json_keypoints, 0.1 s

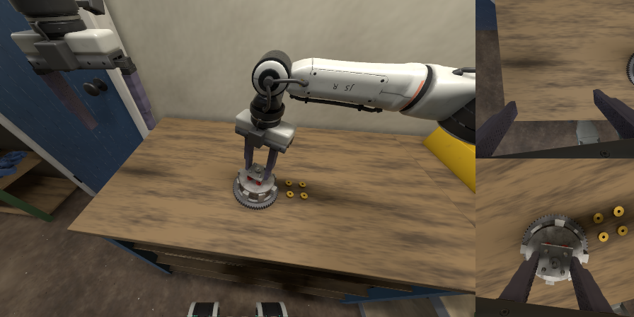R 448 -59 102, 0 0 -100, -57 -82 0, 51. L 463 269 252, 0 0 -100, 0 -100 0, 128. Base. Head 0 46. Camera 151 0 456, 70 0 -72, 0 -100 0
{"right": {"points": [448.3, -59.4, 222.3, 468.8, -29.8, 102.4, 428.2, -88.0, 102.1]}, "left": {"points": [462.8, 269.5, 371.8, 462.9, 195.5, 251.9, 462.8, 343.5, 251.8]}, "base": [0.0, 0.0, 0.000], "head": [-0.001, 0.799]}

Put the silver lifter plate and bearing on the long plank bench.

{"right": {"points": [448.4, -59.5, 229.3, 466.0, -33.7, 109.4, 431.0, -84.1, 109.1]}, "left": {"points": [463.0, 269.3, 371.7, 463.1, 195.3, 251.8, 463.0, 343.3, 251.7]}, "head": [-0.001, 0.796]}
